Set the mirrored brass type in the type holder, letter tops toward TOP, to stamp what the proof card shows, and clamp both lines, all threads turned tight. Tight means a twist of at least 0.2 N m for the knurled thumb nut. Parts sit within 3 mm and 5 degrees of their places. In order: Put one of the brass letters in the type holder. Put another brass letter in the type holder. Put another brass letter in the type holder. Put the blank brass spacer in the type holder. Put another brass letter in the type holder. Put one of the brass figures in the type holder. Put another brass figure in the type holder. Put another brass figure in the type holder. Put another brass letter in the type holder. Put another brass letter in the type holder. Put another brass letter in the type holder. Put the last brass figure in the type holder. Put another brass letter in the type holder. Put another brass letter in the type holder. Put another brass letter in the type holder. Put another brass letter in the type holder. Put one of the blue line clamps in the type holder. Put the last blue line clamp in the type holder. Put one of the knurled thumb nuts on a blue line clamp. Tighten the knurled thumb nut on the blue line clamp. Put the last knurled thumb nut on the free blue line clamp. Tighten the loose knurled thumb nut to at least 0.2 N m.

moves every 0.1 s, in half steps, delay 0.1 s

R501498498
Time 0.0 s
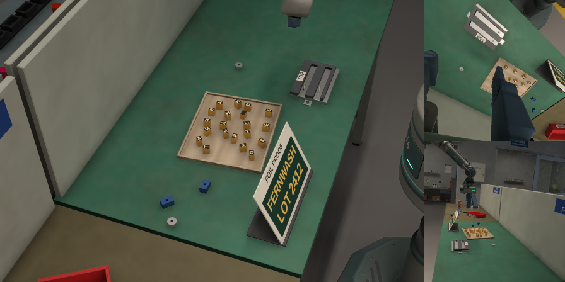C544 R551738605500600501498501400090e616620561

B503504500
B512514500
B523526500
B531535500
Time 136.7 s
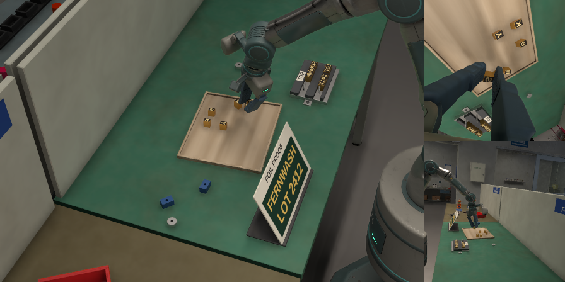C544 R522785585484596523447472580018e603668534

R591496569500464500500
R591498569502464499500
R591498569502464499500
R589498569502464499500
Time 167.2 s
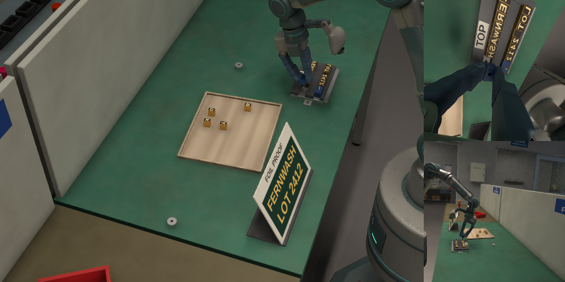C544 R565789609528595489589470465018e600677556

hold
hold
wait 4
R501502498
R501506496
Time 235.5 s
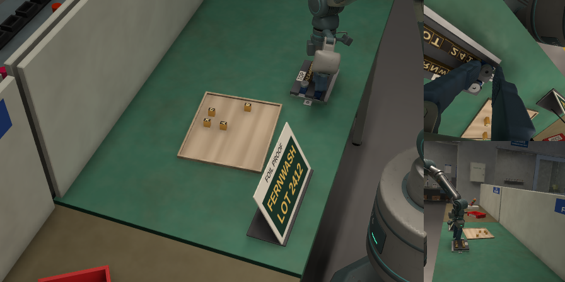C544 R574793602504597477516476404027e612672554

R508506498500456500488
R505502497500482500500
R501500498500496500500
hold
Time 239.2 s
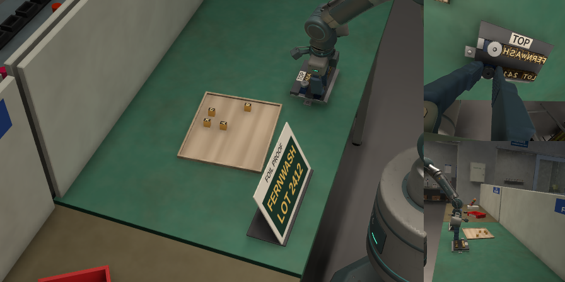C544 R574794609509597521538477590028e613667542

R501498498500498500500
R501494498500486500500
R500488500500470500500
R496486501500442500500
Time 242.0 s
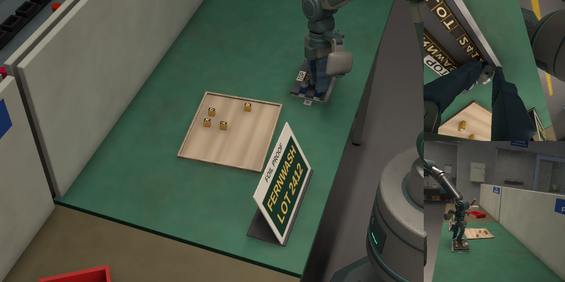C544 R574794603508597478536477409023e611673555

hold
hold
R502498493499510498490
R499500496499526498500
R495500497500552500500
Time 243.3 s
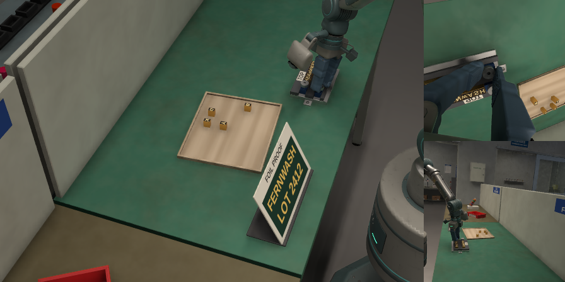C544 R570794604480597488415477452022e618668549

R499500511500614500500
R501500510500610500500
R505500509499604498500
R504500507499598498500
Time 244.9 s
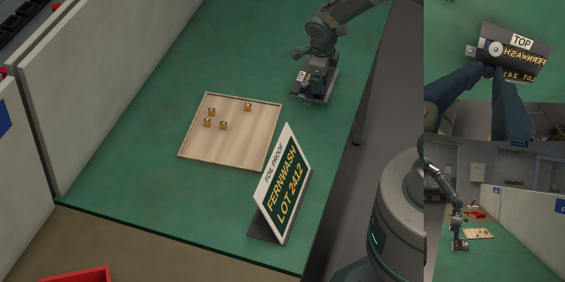C544 R574794609510597521537477590022e613667542

hold
hold
R500500500502500499510
R500500500502500499505
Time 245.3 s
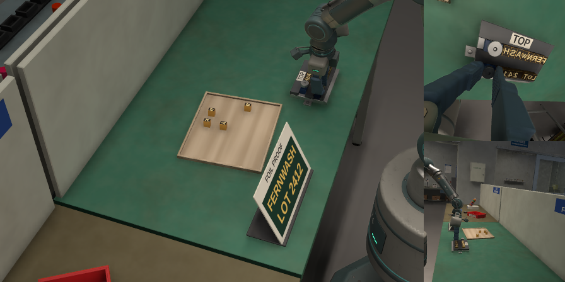C544 R574794609509597521537477590022e614667542

hold
hold
hold
R502492499500488500500
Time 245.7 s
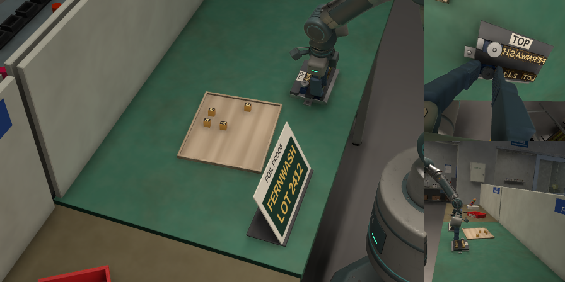C544 R574794609510597522537476590027e613667542

R500488500498468501500
R494484502499440502500
R490486501499416502500
R489490499501404502500
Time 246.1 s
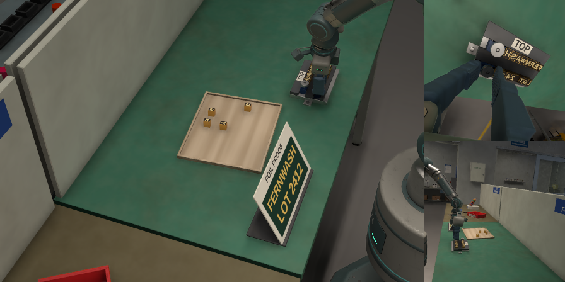C544 R573792609503597523509477597027e617666540

R491496496501404502500
R490500494501406502500
R492504492499408502500
R494506491499418502500
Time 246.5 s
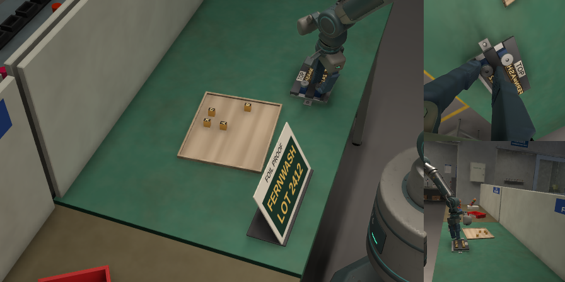C544 R571792609488597519445477581027e619665540

R498508492501438502500
R500506494501462502488
R503502495500482500500
R501498498
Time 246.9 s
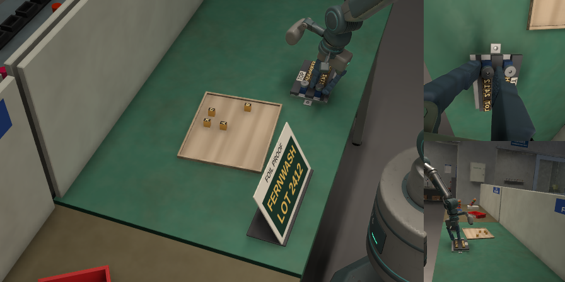C544 R570794608481597513419477554027e620666542

hold
hold
hold
R501498498500508500500
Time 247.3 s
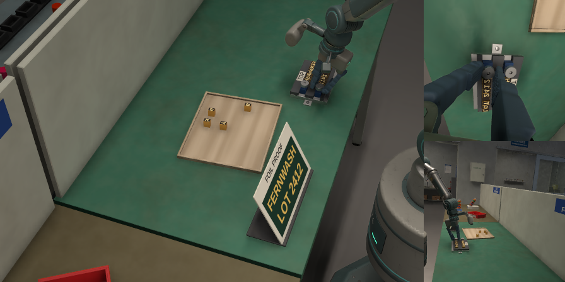C544 R570794608481597512418477553023e620666542

R502500499500524500490
R504500501500544500500
R507500502500566500500
R509500504499582498500
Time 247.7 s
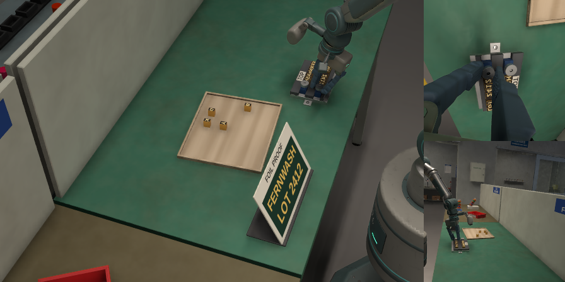C544 R571794608484597517432477570023e619666541

R511500501499590498500
R511500501500594500500
R512500499500596500500
R512500499502598499500
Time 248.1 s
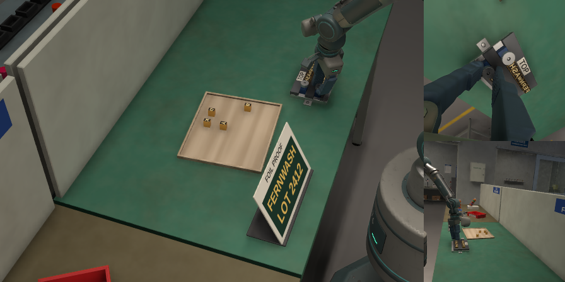C544 R573794609497597523487477597023e616666541

R510500497502580499500
R507500496502556499500
R503500497500530500500
hold
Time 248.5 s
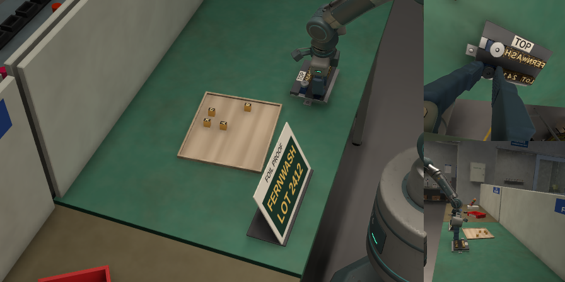C544 R574794609509597521535477591022e614667542

R502500499500504500500
hold
hold
R500500500500500500510
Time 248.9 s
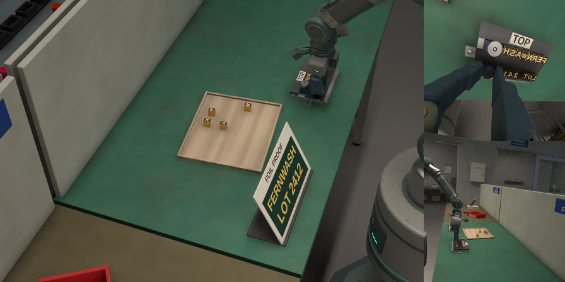C544 R574794609509597521538477590023e614667542

R500500500502500499505
hold
R501500498
R501498498500498500500
R501492498498486501500
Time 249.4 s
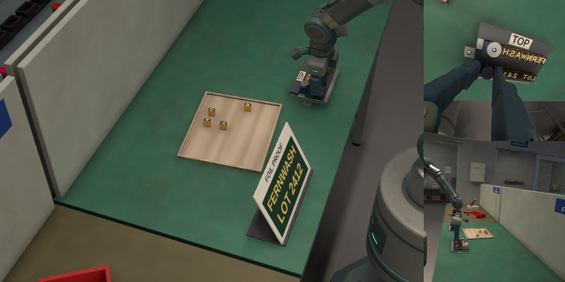C544 R574794609510597522538476590028e613667542

R500488500498470501500
R496484501501440502500
R490486503501414502500
R489490499501404502500
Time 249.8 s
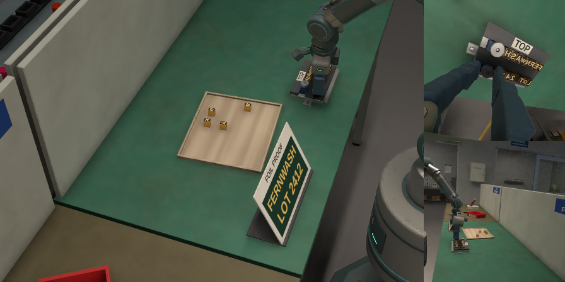C544 R573792609502597523508477597028e617666540

R489496497501406502500
R490496494499408502500
R492496492499408502500
R494496491501406502500
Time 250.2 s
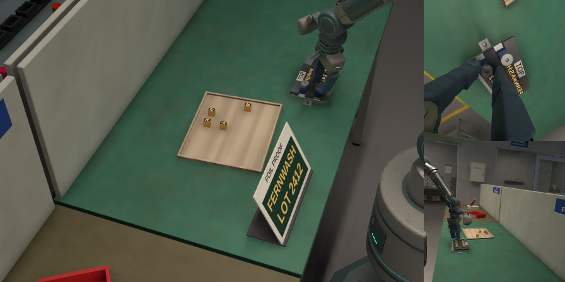C544 R571792609488597519446478581028e620665540

R495498489501404502500
R494498487501402502500
R496498486499398502500
R498496486498394501500
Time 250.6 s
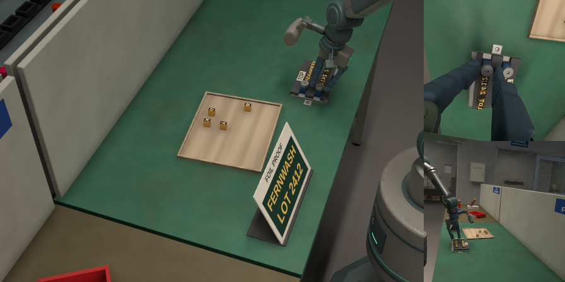C544 R569792607478597507407477528028e620666543

R502498485500390500500
R504498484501390502500
R508502483499390502500
R508506485498392501500
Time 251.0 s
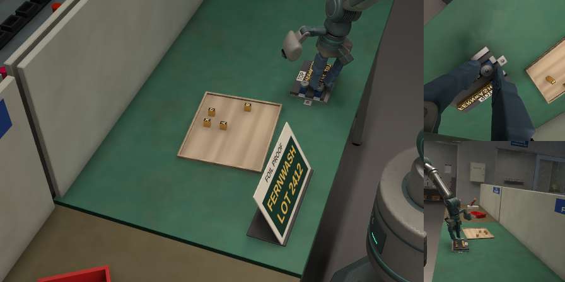C544 R570792604481597487419477446028e618668549

R507508488498414501500
R506506492500442500473
R505504495500470500500
hold
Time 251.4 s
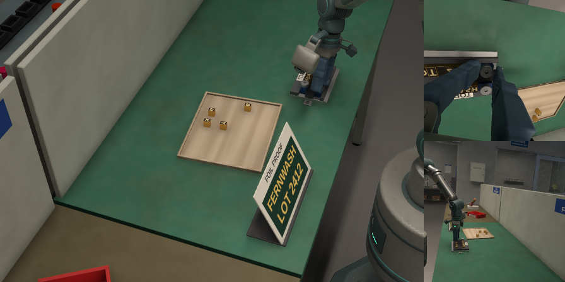C544 R571793602489597480451477416025e615671553

R500498492
hold
R499498496500516500500
R498498499500534500500
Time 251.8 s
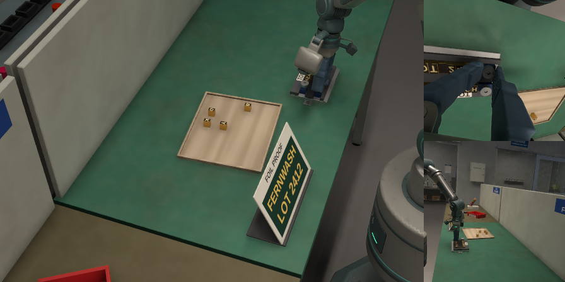C544 R571794603489597480450477417022e615671553

R497498503500564500500
R495498505500590500500
R496498507502606499500
R496498507502610499500
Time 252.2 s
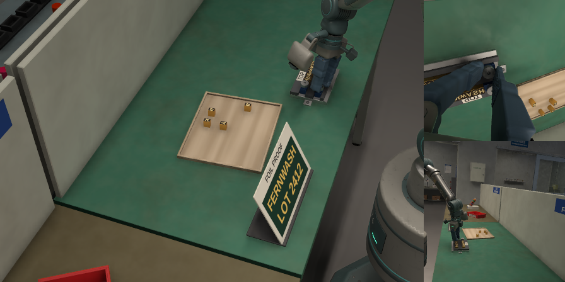C544 R570794604481597487418477448022e618669549

R500500508499610498500
R506502507500610500500
R510504506500606500500
R513504501499600498500
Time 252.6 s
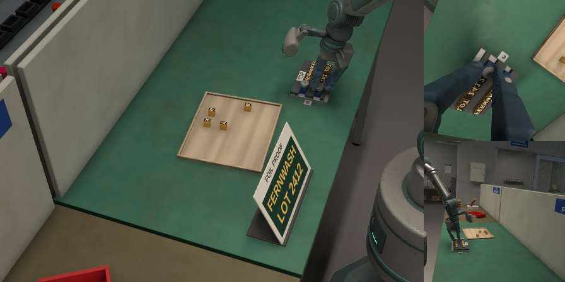C544 R570794607477597505405477521022e620666543

R512504499499594498500
R514504496499590498500
R514504496500590500500
R513504494498590499500
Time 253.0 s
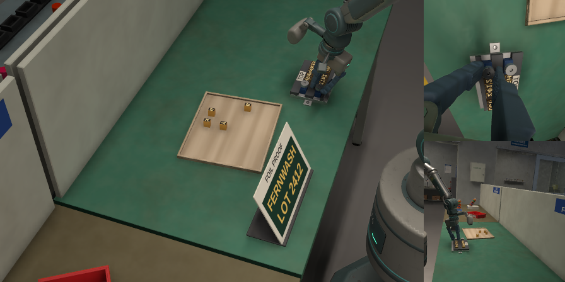C544 R571794608486597519443476578022e619665540

R515506494498590499500
R514506492499594498500
R516506491499600498500
R513506488499594498500
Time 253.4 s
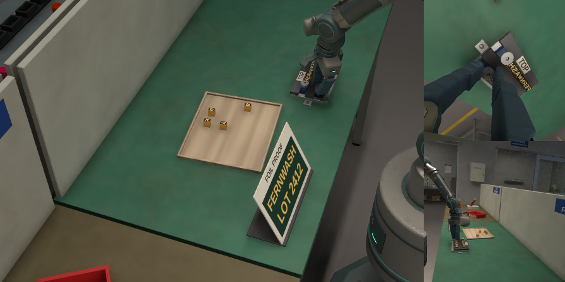C544 R572794609498597524493476597023e616666540

R511506487499574498500
R509506487499548498500
R507506488498524499500
hold
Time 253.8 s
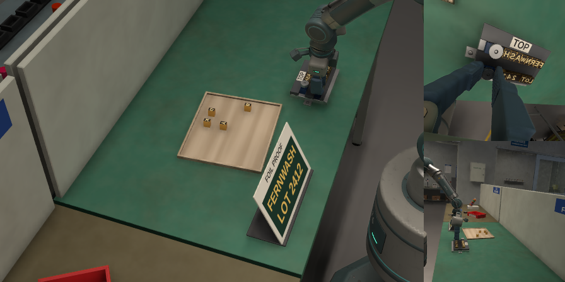C544 R573794609509597523536475590022e614667542

hold
R506500492496504501510
R507496496496504501505
R508492498
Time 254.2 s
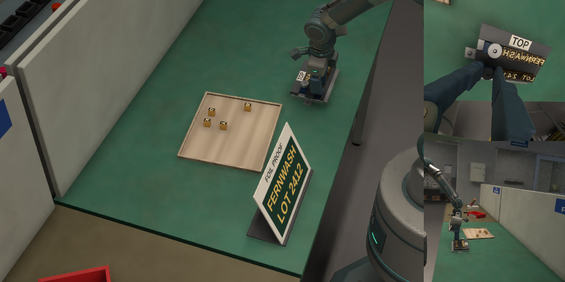C544 R574794609509597522537476590029e614667542

R504488499
R502482499
R502476499
R501464498498500501500
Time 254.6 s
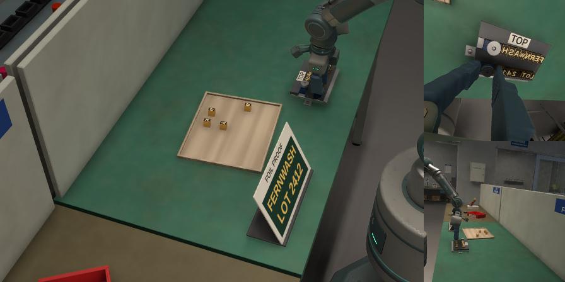C544 R574791609509597521538477590027e615666541

R501450496494500502506
R497434490491500505500
R497422480487498506500
R494416462485498506500
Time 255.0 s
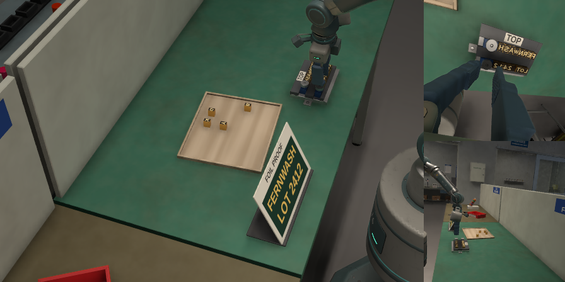C544 R574780608507598516538482591033e620664535

R492422446483498507500
R490450432483498507500
R491482428483498507500
R494500439487500506500
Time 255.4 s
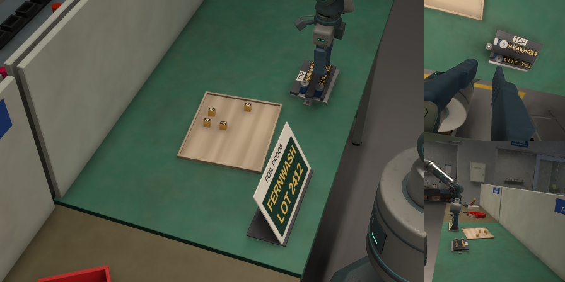C544 R572767596503600505537494593033e626662528

R497502457490500503500
R501500479
R502498491
R501498498
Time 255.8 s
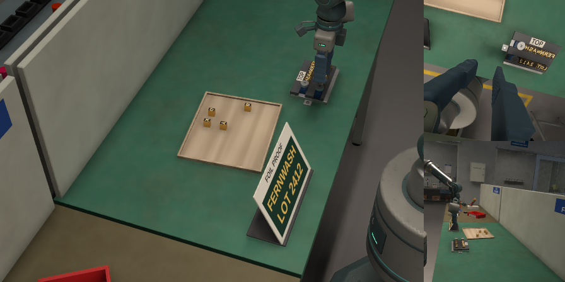C544 R571768589501600500537500593033e627662526

hold
hold
hold
hold
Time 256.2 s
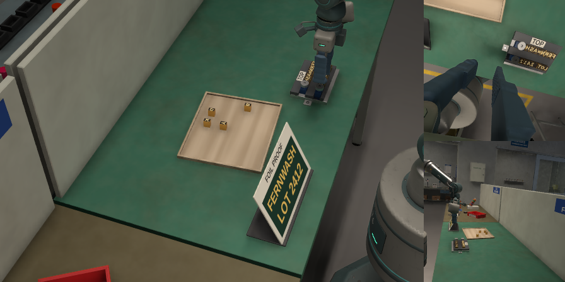C544 R571768589501600500537500593033e627662526

hold
hold
hold
hold
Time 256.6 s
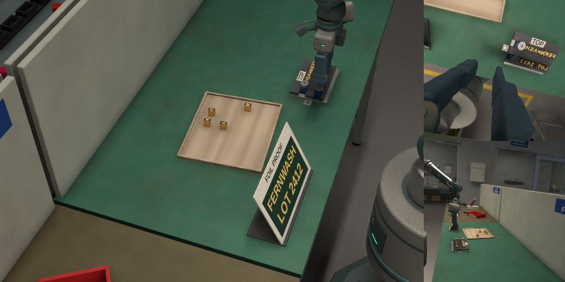C544 R571768589501600500537500593033e627662526

hold
hold
hold
hold
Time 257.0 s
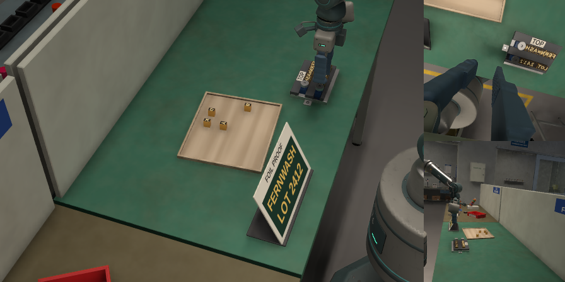C544 R571768589501600500537500593033e627662526

done
